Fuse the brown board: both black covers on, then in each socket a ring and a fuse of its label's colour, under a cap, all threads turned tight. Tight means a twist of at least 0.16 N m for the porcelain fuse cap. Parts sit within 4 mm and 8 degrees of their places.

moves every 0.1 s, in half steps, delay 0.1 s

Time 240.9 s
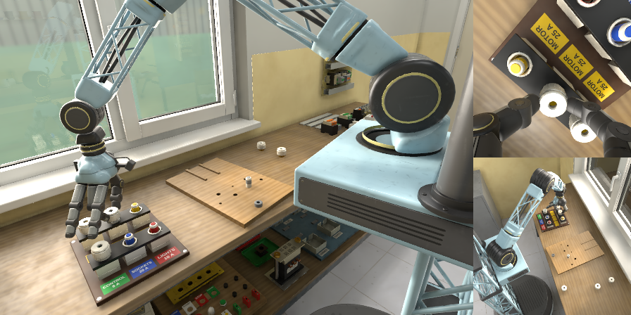C525 R409612419500600500476500403032t500473676i530625657m500528677r470625657e490462424

R496500497500602500500t500502499
R496500497500602500500t500504498
R498502500500604500500t500508497
R500502500500606500500t500513496
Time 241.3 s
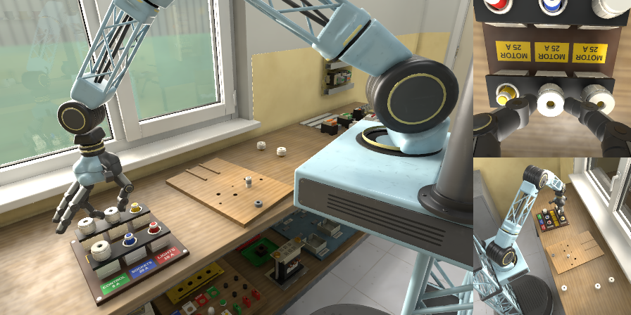C525 R408612418500600500416500446032t500469677i530625657m500524677r470625657e488460413

R500500500500606500500t500517495
R500500500502606500500
R498500500502608500500
R498500498500606500500
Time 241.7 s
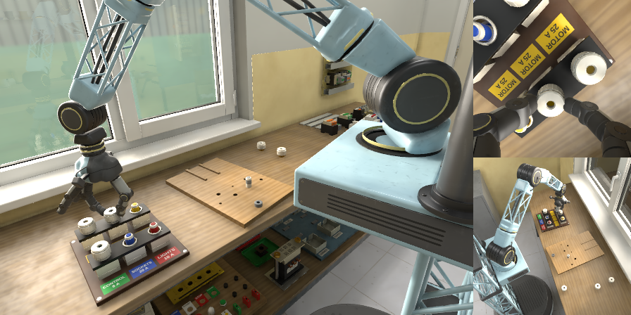C525 R408612419500600500403500522031t500470676i530625657m500524677r470625657e486460402

R498500500500604500500
R496500499500602500500
R496500499500602500500
R496500499500602500500e490514440
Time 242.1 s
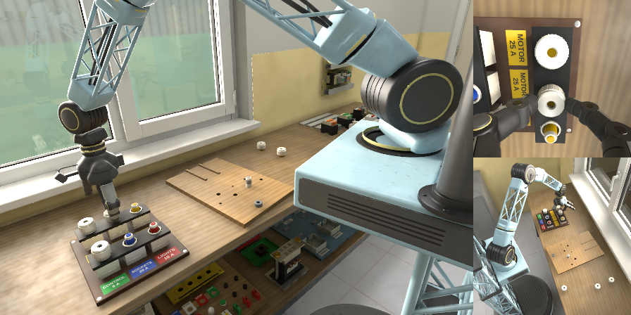C525 R409612418500600500455500589031t500470676i530625657m500525677r470625657e484461389

R496500499502602500500
R496500499502600500500
R498500500500600500500
R498500502500598500500t500502500
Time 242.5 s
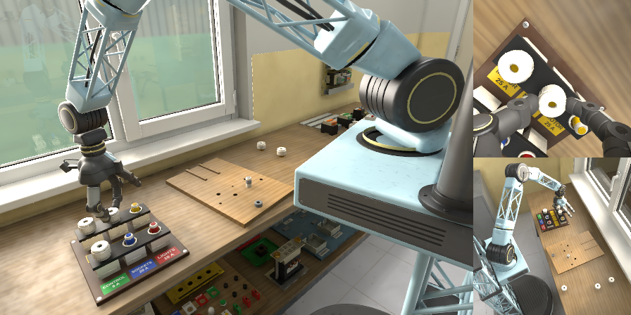C525 R409612418500600500520500598031t500472676i530625657m500526677r470625657e483464379

R498500502502598500500t500503500
R498500502500596500500
R498502500500586500500t500506499
R498502500500568500500t500508498
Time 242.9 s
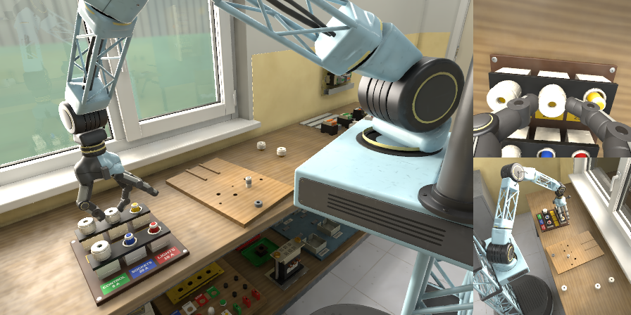C525 R409612418500600500585501553032t500471677i530625657m500526677r470625657e481469368

R498502498500542500500t500509498
R498502500500518500500
hold
hold
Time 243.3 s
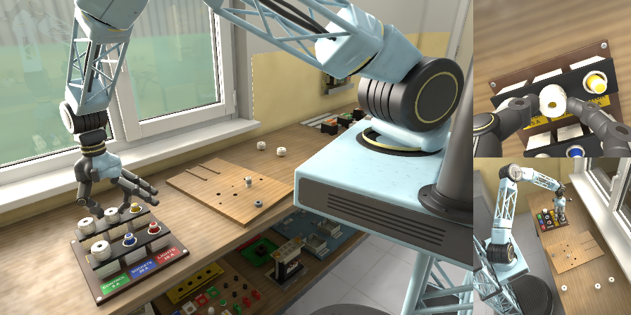C525 R409613418500600500596501528031t500473676i530625657m500527677r470625657e481470365

Rt500504499m500498500
R500502500500500500500t500509497i500495504m500490498r500495504
Rt500514495i500493506m500481494r500493506
R502502500500504498500t500516494i500493506m500477492r500493506
R502502500500520500500t500515495i500492506r500492506
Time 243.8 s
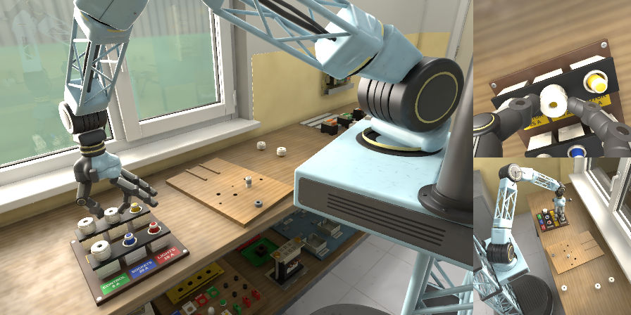C525 R408613418500600500596500528031t500474676i530621660m500528677r470621660e481470365

R502502500500540500500i500492506m500478493r500492506
R502502498500552500500i500492506r500492506
R500502498500554500500i500492505r500492505e496520471
R500502498500548500500i500492505r500492505
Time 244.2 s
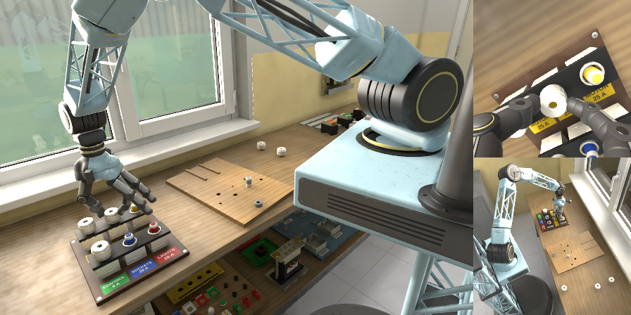C525 R408613418500600500600500503030t500474676i530612667m500528677r470612667e480472362

R500502498500540500500i500492505r500492505
R500502498500534500500i500492505r500492505
R500502498500528500500i500492504r500492504
R500502498500522500500
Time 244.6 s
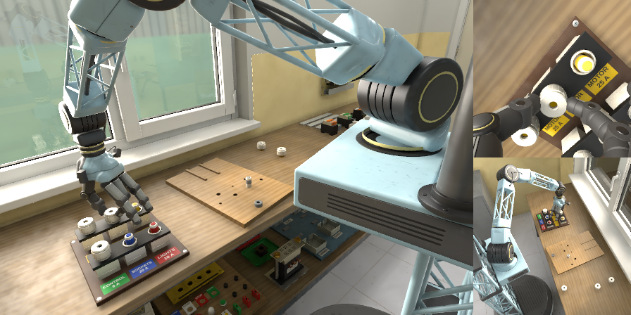C525 R408613418500600500596500473030t500474676i530603673m500528677r470603673e480475358

R500502498500516502500
Ri500497501r500497501
hold
hold
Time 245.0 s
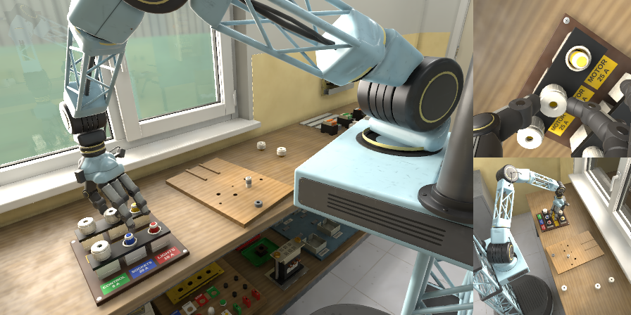C525 R409613418500600500593500462030t500474676i530596676m500528677r470596676e480476357

R500500500500500500500
hold
hold
hold
R500500500500500500500
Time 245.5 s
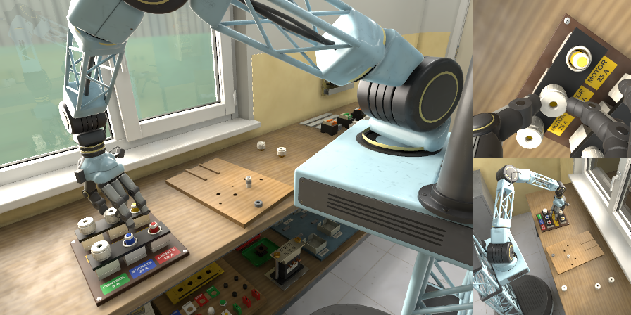C525 R409613418500600500593500463030t500474676i530595676m500528677r470595676e480476357

hold
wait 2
R500500498t500510497m500484496
R500502498500504500500t500503499m500495499
Rt500499500m500501500
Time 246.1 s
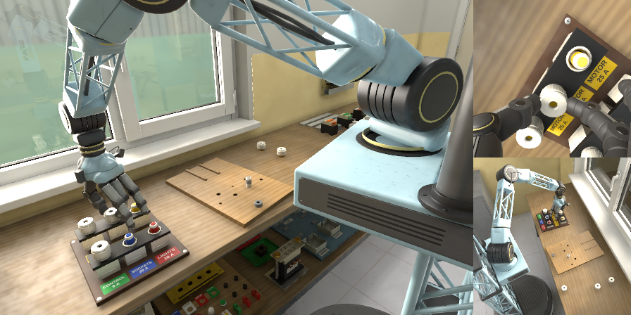C525 R409613418500600500593500464031t500473676i530595676m500528677r470595676e479476357

R500502498
Rt500499500m500501500
R500500500
R500484500t500497500m500503500
R506464501500498502500t500490500i500511494m500508500r500511494
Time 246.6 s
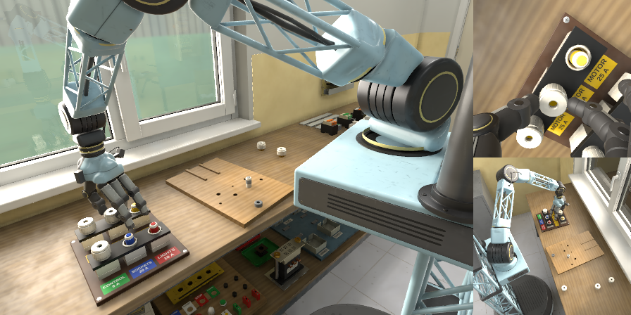C525 R408613418500600500593500463035t500472676i530595676m500530678r470595676e479476356

R533448512500488502500t500489499i500517491m500508500r500517491
R563448527500478500500t500493499i500517490m500505500r500517490
R586462538500470500500t500497500i500516489m500501501r500515490
R601480542500466498500i500514490m500498500r500513490
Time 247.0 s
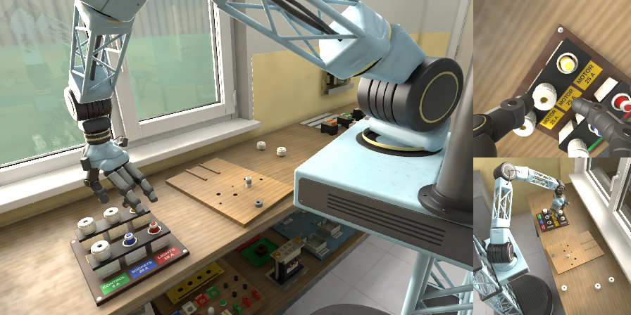C525 R415604420499600500596501471051t500463676i530609668m500537678r470609668e485466358

R607492545500464498500
R607496545498462498500i500506495r500507495e532446545
R607500545498458498500i500502498r500504497
R607500545500456498500i500502498
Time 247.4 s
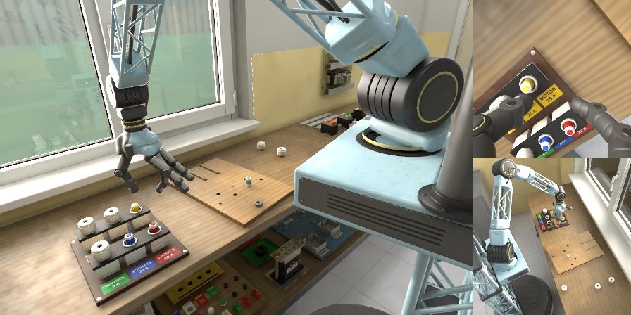C525 R437601429499600500600501497051t500462676i530623659m500536678r470622659e493452367

R605500544500456498500i500504496
R605498544500454498500r500503498
R605498544500452498500
R607498545500450498500i500504496r500503497
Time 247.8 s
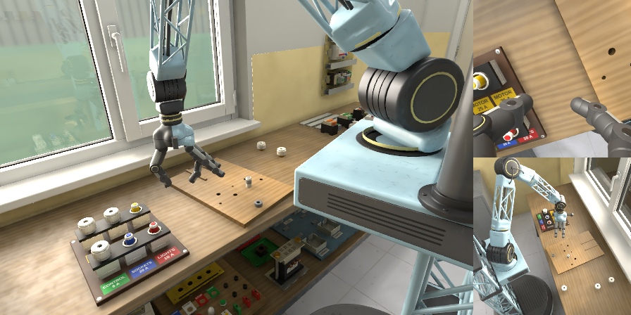C525 R459601439499600500595501530050t500462676i530622660m500536678r470622659e501442380

R607500545500450498500r500501499
R605500544500450500500
R601500542500452500500
R597498541500452498500
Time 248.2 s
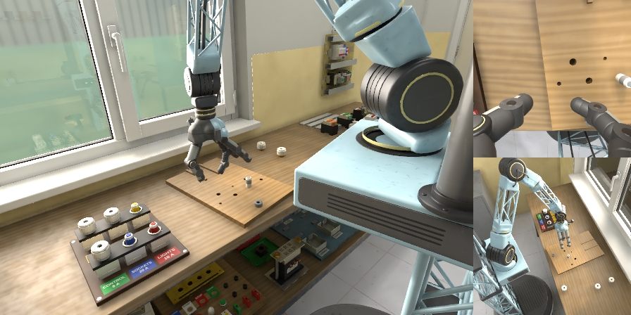C525 R482601448499600500577501563050t500462676i530622660m500536678r470625657e512433397

R594500539500454498500
R590500538500456498500
R588500536500458498500e542486550
R584498533500460498500e541488544
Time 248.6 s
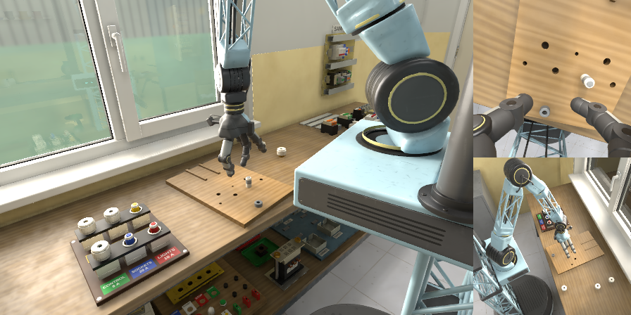C525 R502601457500600500551500586050t500462676i530622660m500536678r470625657e523428412

R580500533500462500500e544490546
R580500535500464500500e546490549
R580500535500464498500e548492549
R578500533500464498500e550492547
